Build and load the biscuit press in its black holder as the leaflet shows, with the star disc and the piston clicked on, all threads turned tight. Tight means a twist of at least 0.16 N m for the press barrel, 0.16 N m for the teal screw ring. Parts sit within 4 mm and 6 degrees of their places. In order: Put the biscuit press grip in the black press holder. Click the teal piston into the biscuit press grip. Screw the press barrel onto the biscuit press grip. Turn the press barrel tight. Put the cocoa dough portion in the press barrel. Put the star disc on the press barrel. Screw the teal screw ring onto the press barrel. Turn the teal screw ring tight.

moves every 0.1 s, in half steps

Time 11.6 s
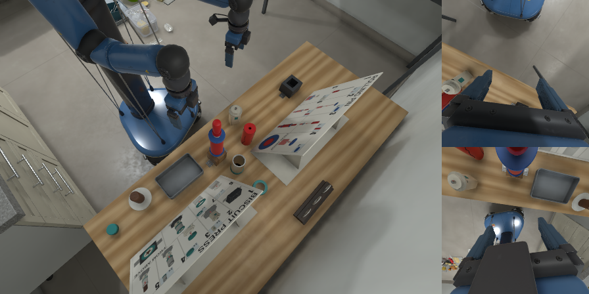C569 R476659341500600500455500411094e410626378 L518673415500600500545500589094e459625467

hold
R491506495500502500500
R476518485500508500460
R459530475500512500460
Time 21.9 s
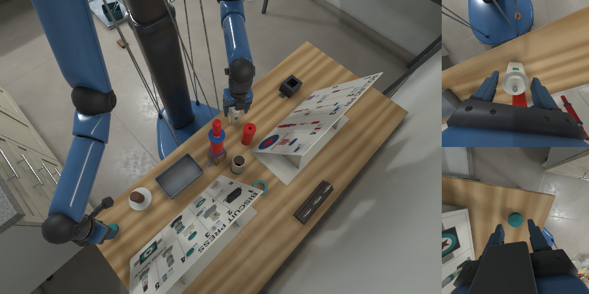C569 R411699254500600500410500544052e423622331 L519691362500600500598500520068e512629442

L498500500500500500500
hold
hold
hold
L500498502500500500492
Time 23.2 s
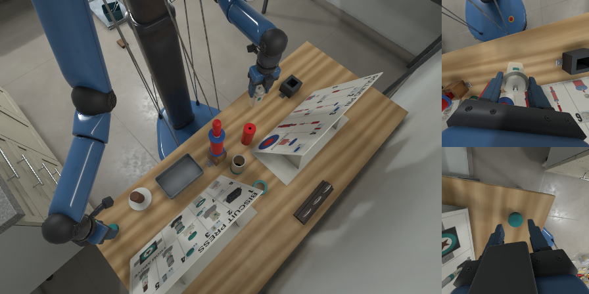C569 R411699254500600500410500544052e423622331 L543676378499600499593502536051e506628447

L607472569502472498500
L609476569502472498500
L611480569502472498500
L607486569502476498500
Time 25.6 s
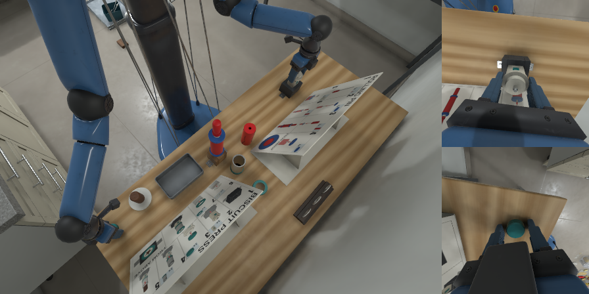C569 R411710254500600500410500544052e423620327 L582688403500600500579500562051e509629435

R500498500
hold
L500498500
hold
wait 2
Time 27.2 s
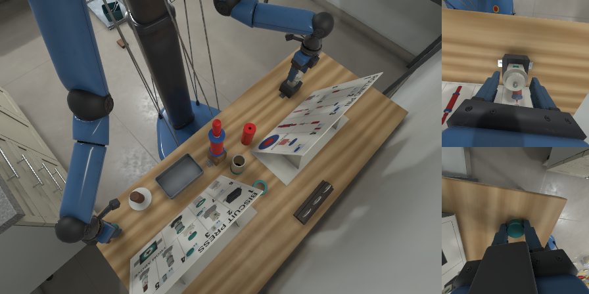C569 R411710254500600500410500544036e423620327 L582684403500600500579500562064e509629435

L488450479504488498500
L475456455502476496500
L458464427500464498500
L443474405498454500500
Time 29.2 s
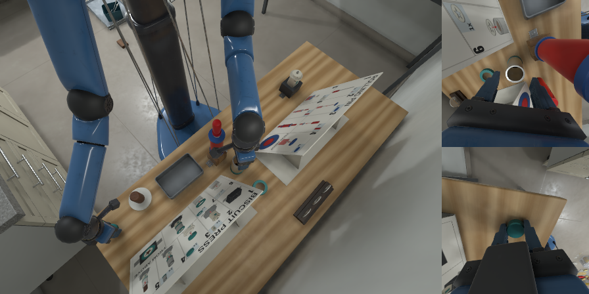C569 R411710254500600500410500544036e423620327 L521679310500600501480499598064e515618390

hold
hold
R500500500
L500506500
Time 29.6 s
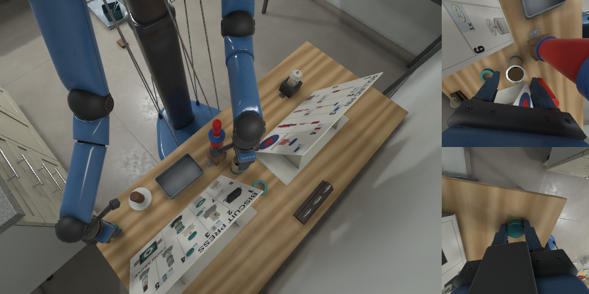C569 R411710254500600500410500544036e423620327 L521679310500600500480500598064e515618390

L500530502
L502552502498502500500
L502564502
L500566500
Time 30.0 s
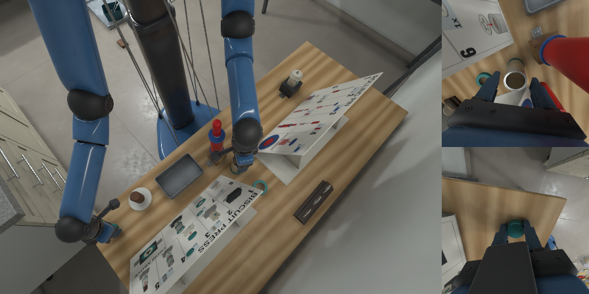C569 R411710254500600500410500544036e423620327 L521689311500600500481500598064e515617389

L500562500
L500550500
L500526500
hold
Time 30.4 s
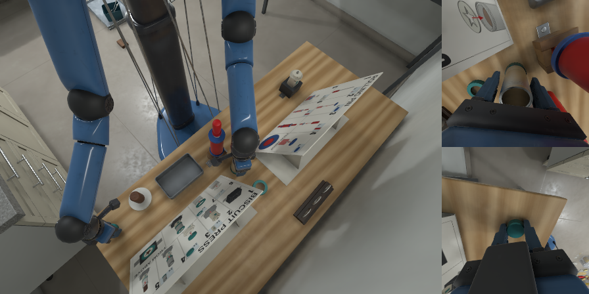C569 R411710254500600500410500544036e423620327 L521700310500600500481500598064e516616386

hold
L500500502
L500500502500500500478
hold
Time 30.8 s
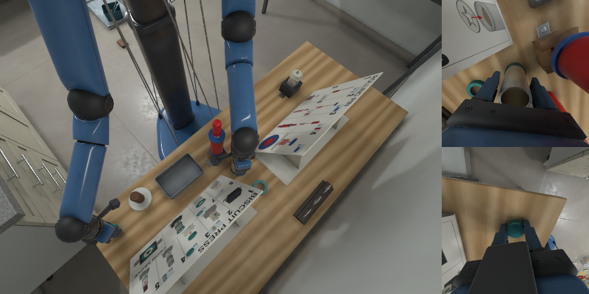C569 R411710254500600500410500544036e423620327 L521700311500600500481500598064e516616387

hold
hold
hold
hold
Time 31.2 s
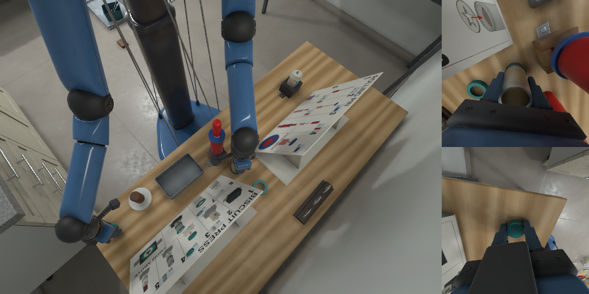C569 R411710254500600500410500544036e423620327 L521700311500600500481500598048e516616387

L500500500500500500492
R500486502 L502482500500498502500
R500466504500504500500 L504456502500496502500
R502450518500508500500 L509432509499488506500
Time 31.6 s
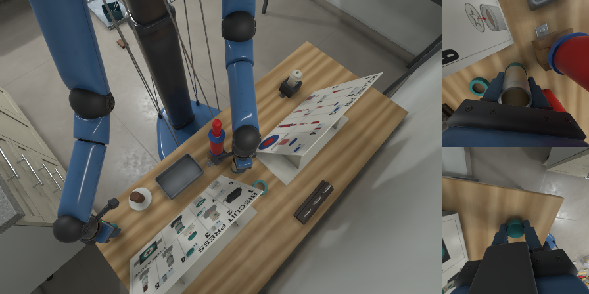C569 R411706254500600500411500545036e423621329 L521696311499600500480500598048e516617389

R504438537500512500500 L514414518499476512500
R507432557502516500500 L516402534498462514500
R511430574502518500500 L516394548496452514500
R511440574500516500500 L513402560493456509500
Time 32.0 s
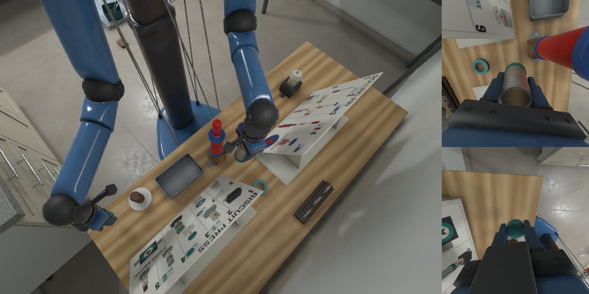C569 R413692265500600500417500555036e425626344 L525674317491599495454500589048e518622399

R507456561502512498500 L508420569493466505500
R504474539502508498500 L506444583494478499500
L505468597493490491500
R500500502 L503492609497502488500
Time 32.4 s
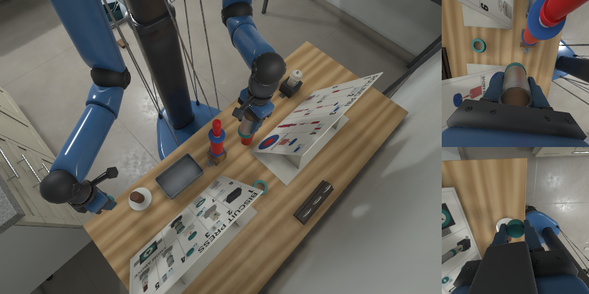C569 R414685274500600500420500560036e427628353 L526661336493599487439506579048e516628418

L502514619504510486500
L500536621509514489500
L498554617513518493500
L499568609515520496500
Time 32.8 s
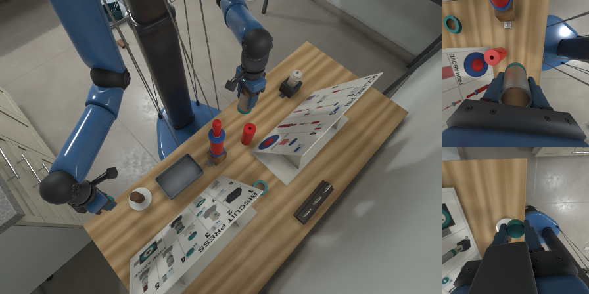C569 R414685274500600500420500560036e427628353 L526668362499600492449506586048e511629442

L498576600512520497500
L498570586508518499500
L498556566504514498500
L497536542504510500500
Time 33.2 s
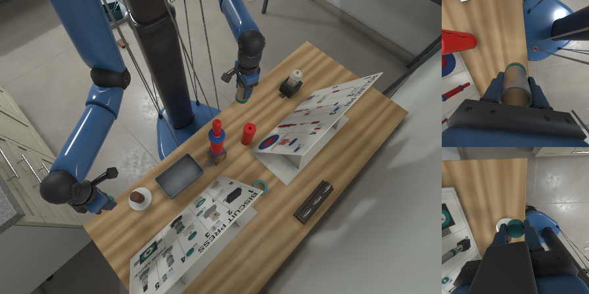C569 R414685274500600500420500560036e427628353 L526683381500600499461501592048e506625459

hold
L500500502
hold
hold
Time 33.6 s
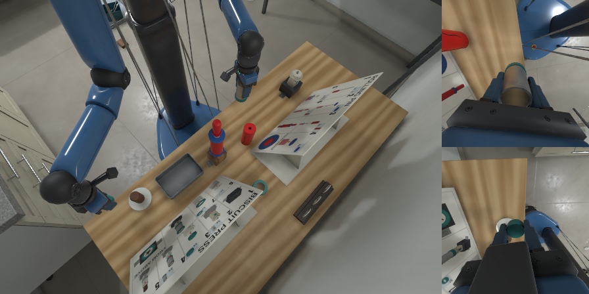C569 R414685274500600500420500560036e427628353 L526685383500600500462500593048e505625460

B499500504
B497501514
B493502528
B490502541
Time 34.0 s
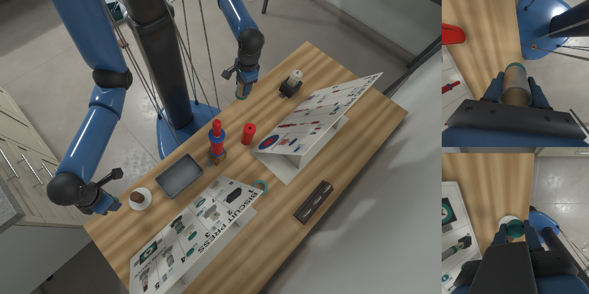C569 R420686274500600500418500557036e429628353 L527685387500600500458499591048e503625464

B487502552
B485503560
B484503567
B483503571
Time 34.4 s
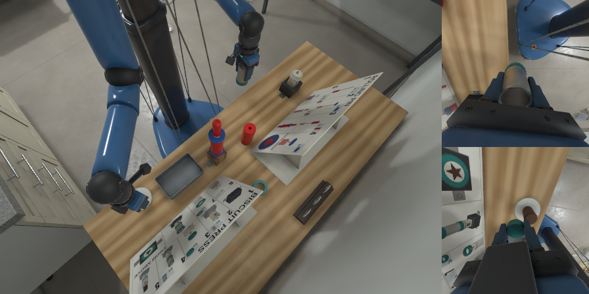C569 R443685275500600500409500541036e437628355 L527685406500600500442500582048e490625477

B482503572
B483503570
B484503566
B486503559
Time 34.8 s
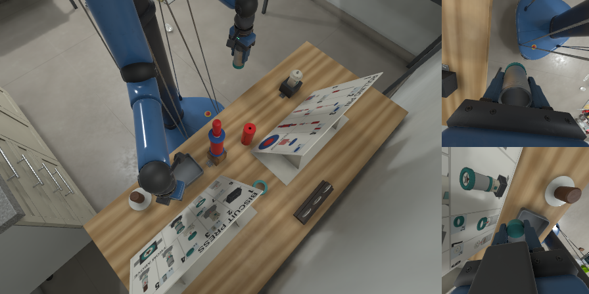C569 R469685282500600500402500520036e447628358 L524685428500600500426500567048e472625489

B488502549
B491502537
B495501524
B498501511
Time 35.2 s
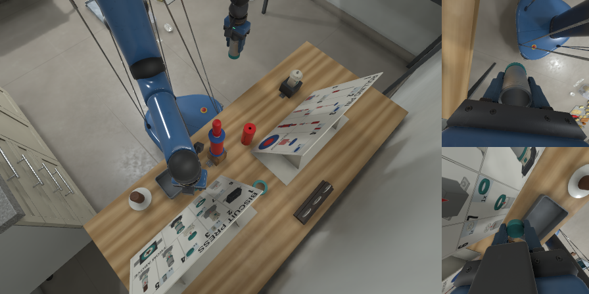C569 R483685288500600500400500508036e452628361 L519685440500600500419500558048e461625494

L502500498
hold
hold
hold
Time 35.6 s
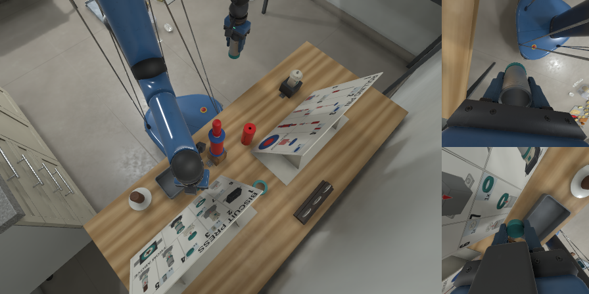C569 R484685288500600500400500508036e452628361 L520685440500600500418500558048e461625494

hold
R522480503511510495500
R550458506519520490500
R575442513519524490500
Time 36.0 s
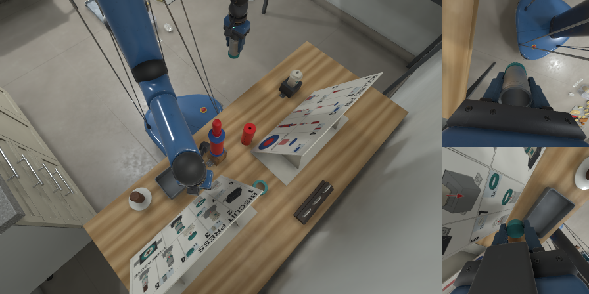C569 R489681289504600507401503516036e454627357 L519685440500600500418500558048e461625494

R594436521515524490500
R601436534505512489500
R599442548495496489500
R598454560487482492500
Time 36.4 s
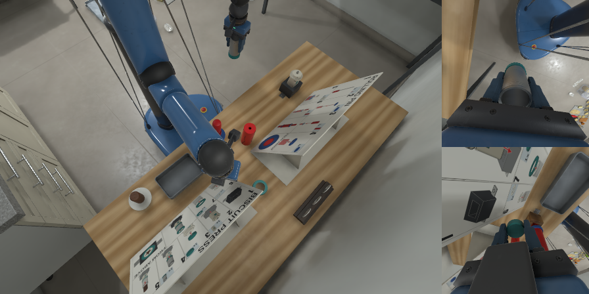C569 R510667296512599511403509524036e459626354 L520685440500600500418500558048e461625494

R595466569482474496500
R587480579484470500500
R583492584488468503500
R576500591489470505500
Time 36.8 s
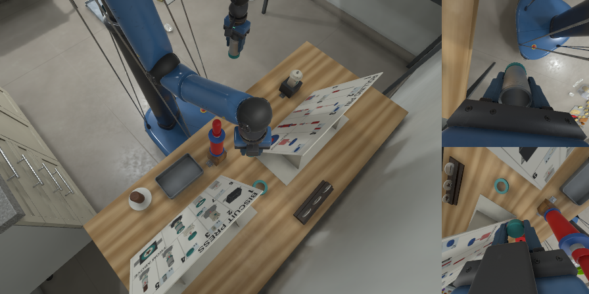C569 R530662313511599501401511501036e464626360 L520685440500600500418500558048e461625494

R569506599493474505500
R564510604495478505500
R560510606498480504500
R558512605502480504500
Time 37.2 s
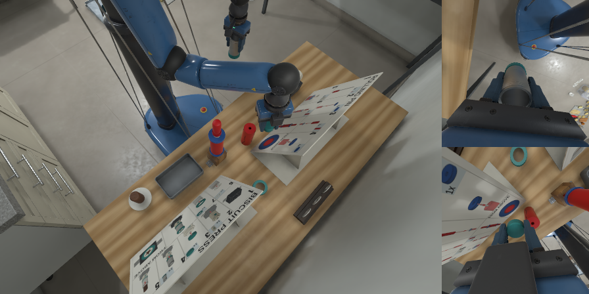C569 R545664336506600497402506483036e469626365 L520685440500600500418500558048e461625494

R558512607502480504500
R558512607502480504500
R558514607502480504500
R558514607502482502500
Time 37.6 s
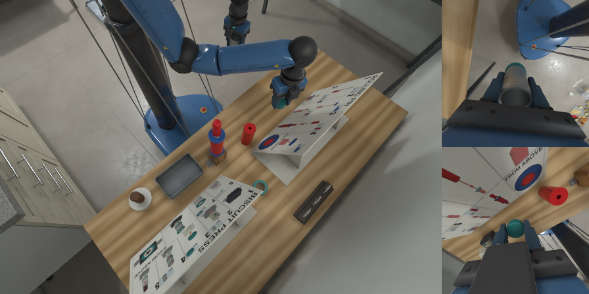C569 R558667360503600498405502468036e478623369 L520685440500600500418500558048e461625494

R558514607502482502500
R558514607502482502500
R558514607502482500500
R558518605502482500500
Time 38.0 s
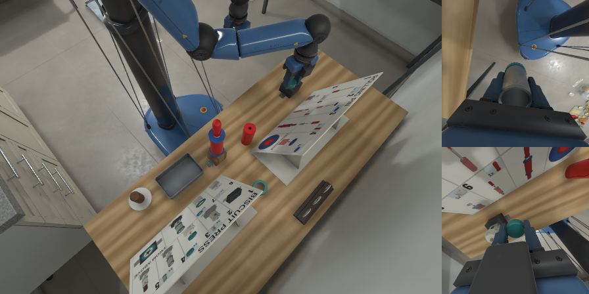C569 R571671384501600499411500455036e491618377 L520685440500600500418500558048e461625494

R557520601502482500500
R547518584502486500500
R535514561502490500500
R519508530
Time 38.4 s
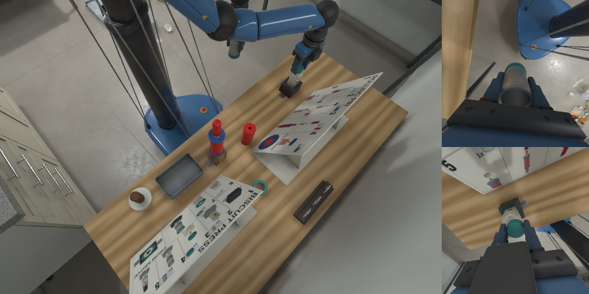C569 R581675403500600499416499445036e503608386 L520685440500600500418500558048e461625494

R505500509500498498500
hold
hold
hold
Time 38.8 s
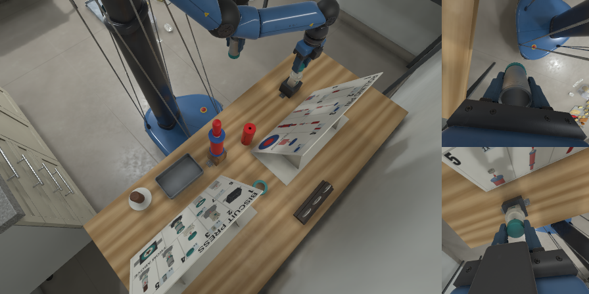C569 R582675404501600500417500445036e504608386 L519685440500600500418500558048e461625494

hold
R502514498
R504528496
R502530496
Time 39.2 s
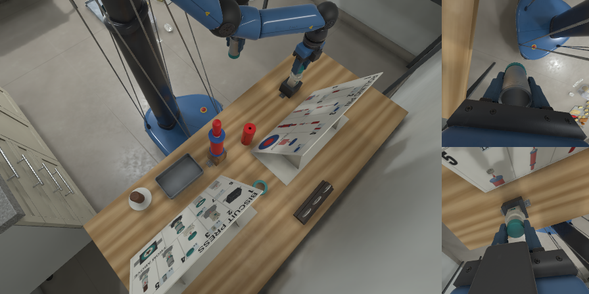C569 R582678403500600499417500445036e505607386 L520685440500600500418500558048e461625494

R500526498
R500524500
R498522500
R496524498
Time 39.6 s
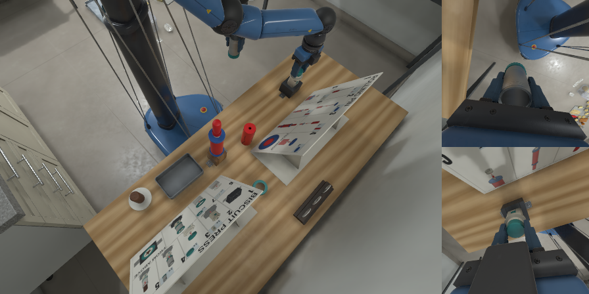C569 R582681403501600499417500445036e507605386 L519685440500600500418500558048e461625494

hold
R498510498502500502500
R498500498
R498498500
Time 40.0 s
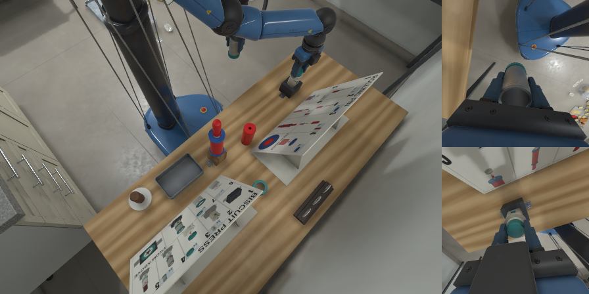C569 R582681403500600500417500445036e506606386 L520685440500600500418500558048e461625494

hold
hold
hold
R500498500
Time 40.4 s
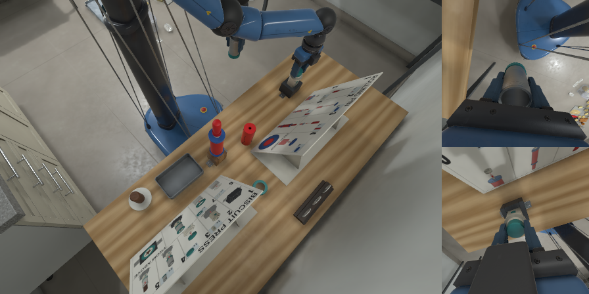C569 R582681403500600500417500445036e506606386 L519685440500600500418500558048e461625494

hold
R502496500
hold
hold
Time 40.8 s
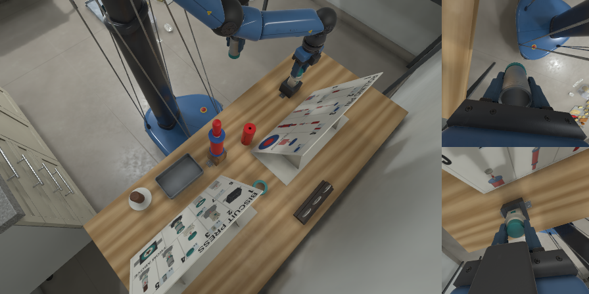C569 R582681403500600500417500445036e506606386 L520685440500600500418500558048e461625494

hold
R498498500500500500514
R500498500
hold
hold
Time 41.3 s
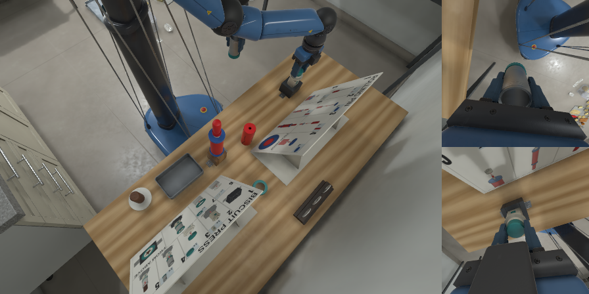C569 R582681403500600500417500445036e506606386 L520685440500600500418500558048e461625494

hold
hold
R498490500
R496474498
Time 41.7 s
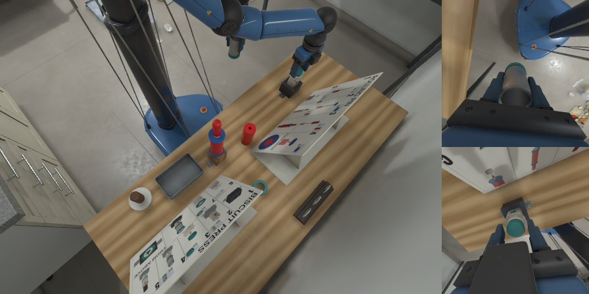C569 R582680403500600500417500445050e506606386 L520685440500600500418500558048e461625494

R491466487500502500500
R482466468498504500500
R469470440498508500500
R454472410498514502500
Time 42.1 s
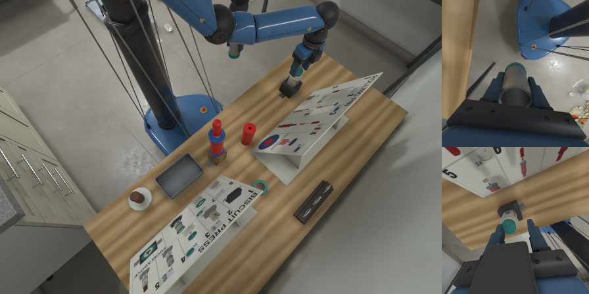C569 R579672396501600499415500448050e499612382 L520685440500600500418500558048e461625494

R442478393498516502500 L513492491500490500500
R439484386496516502500 L537480476500474500500
R439488384496516502500 L563470461502458500500
R441490384496518502500 L586460450502446500500
